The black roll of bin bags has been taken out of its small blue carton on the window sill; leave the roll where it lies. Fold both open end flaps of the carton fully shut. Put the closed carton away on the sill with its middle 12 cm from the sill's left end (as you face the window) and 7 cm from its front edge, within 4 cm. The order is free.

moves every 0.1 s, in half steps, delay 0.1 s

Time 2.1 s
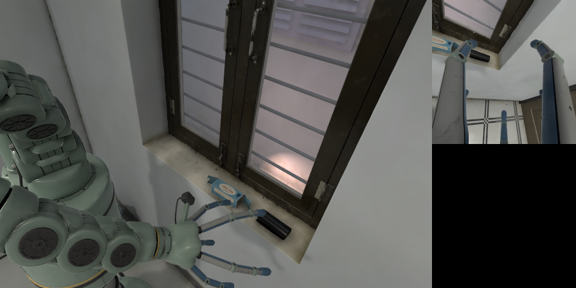C537 R518638340580550534523528407182t500400692i595469692m559581692r441581692l405469692e419561306

hold
R500496500
R500484500e500482500
R500468500e501466502
R500454500e501452502
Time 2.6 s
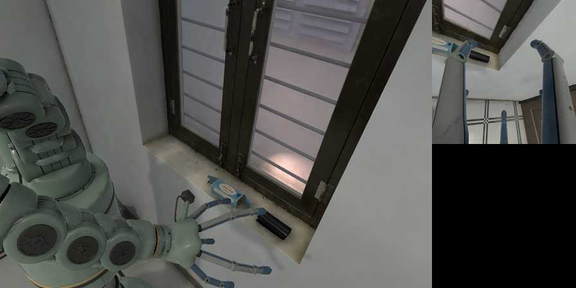C537 R518636340580550534523528407182t500400692i595469692m559581692r441581692l405469692e419560306

R500452500e500452500
R500454500e500454500
R500456500e500456500
R500454500e500456500
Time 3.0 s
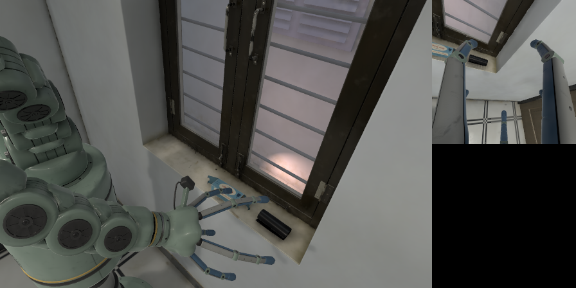C537 R518626340580550534523528407182t500400692i595469692m559581692r441581692l405469692e419550306

R500456500e500458500
R500460500e500460500
R500462500e500462500
R500466500e499466498
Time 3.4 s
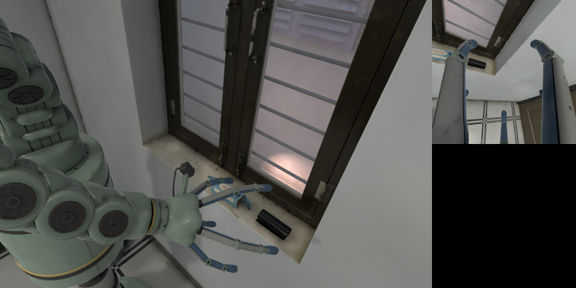C537 R518617340580550534523528407182t500400692i595469692m559581692r441581692l405469692e419541306

R500478500e499480494
Re499494494
R500498500
hold
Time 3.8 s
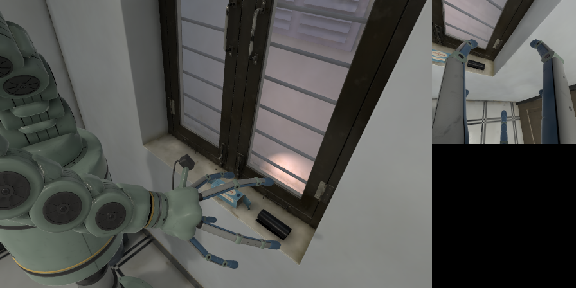C537 R518613340580550534523528407182t500400692i595469692m559581692r441581692l405469692e419537306

hold
hold
Rt500497498i497501500m510514493r502497500l484495493
Rt500514505i480506506m512517491r512483506l480494491
Rt500523508i479507506m512517490r513482506l481494490
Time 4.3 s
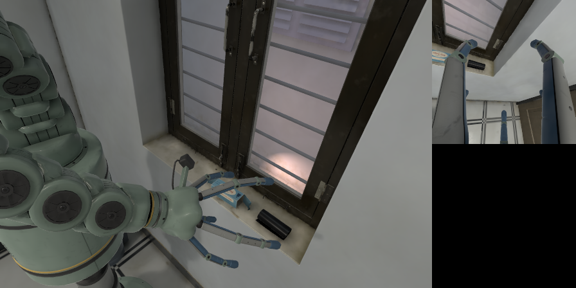C537 R518613340580550534523528407182t500399691i594469692m561584690r442580692l402468690e419536306

Rt500524507i479507505m510514490r513482505l483494489
Rt500523505i479507503m508512491r513482503l486496491
Ri479507502r513482502
Rt500511501i479507501r513482501l496499497
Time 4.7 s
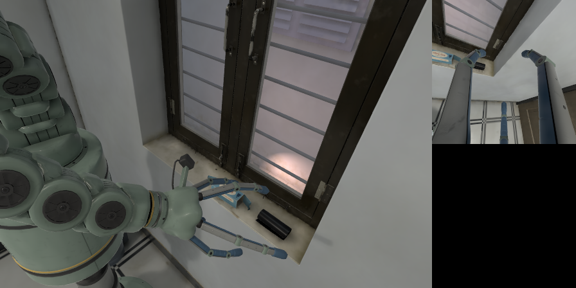C537 R518613340580550534523528407171t500426699i568478698m576605677r458558698l377460677e419536306

Rt500506500i484505500r513482500
Rt500505500i488504499r513482499
Rt500506500i491503498m500500499r513483498
Rt500506499i493502498r513483496
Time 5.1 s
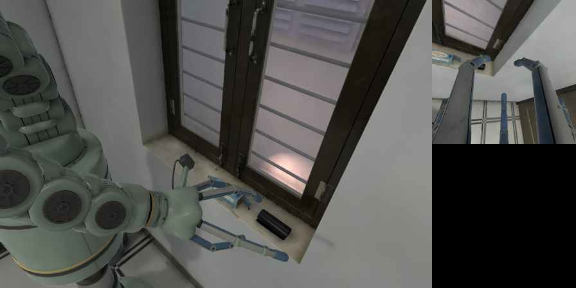C537 R518613340580550534523528407146t500439701i545485699m579608674r475534699l373459674e419536306

Rt500505499i494502497r512483495
Rt500506499i494502497r512483494
R500508511502498504500t500507499i494502497r512484493
R502522530502494510500t500507499i494502497r512484492
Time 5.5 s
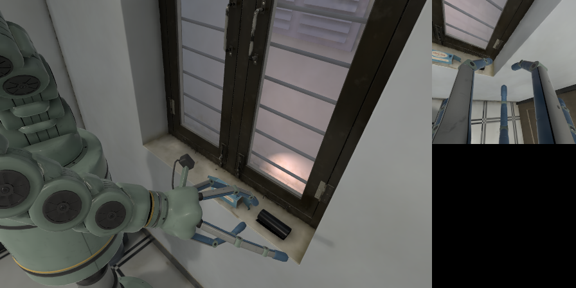C537 R518613340580550534523528407120t500448699i535489695m578608674r493510692l373459674e420536306

R505538552504490518500t500506498i494502497r511485491
R507550571505488526500t500505498r511485490
R507556582504488529500t500505498r510486489
R510558587501490528500t500507498r510486489
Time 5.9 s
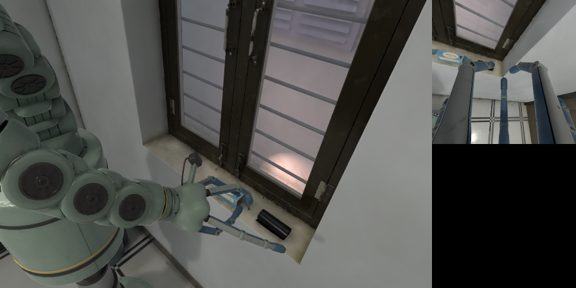C537 R518621350571558541525533409112t500455697i529491692m579608674r505493683l373459674e430535309

R510560587500492526500t500508497r510487488
R507560586500496524500t500508497r508489489
R505560587499498522500t500508496r505493491
R503560588497498519500r503496492
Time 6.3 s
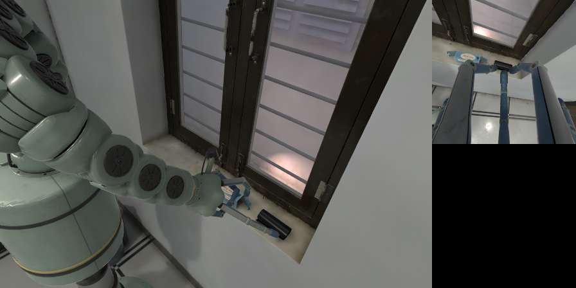C537 R519634369556569545524539411120t500465694i528491691m579608674r518476668l373459674e448537317

R501558582497500514500r502498493
R500552570498500510500r501498494
R498544562499500507500r501498493
R500540555500502504500r501498493
